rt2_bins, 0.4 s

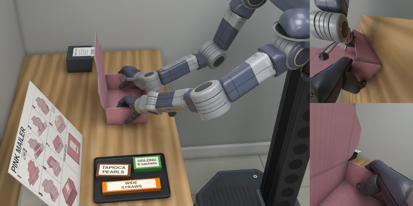R 590 -243 32, 45 -35 -82, 12 -89 45, 7, tips 13 33 124, 21 58 124, 4 52 124, -12 55 121, -29 55 109. L 571 -11 26, 50 -10 -86, -4 99 -14, 6, tips 14 -33 124, 21 -53 124, 5 -55 124, -13 -57 121, -27 -59 109. Base. Camera 589 1273 1080, -8 -79 -61, -100 9 1

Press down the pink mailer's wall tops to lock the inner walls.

0 128 128 134 128 128 128 255 128 128 128 128 128 128 128 128 128 128 128 128 128 128 128 129 127 132 128 128 128 255 129 127 128 128 128 128 128 128 128 128 128 128 128 128 128 128 128 128
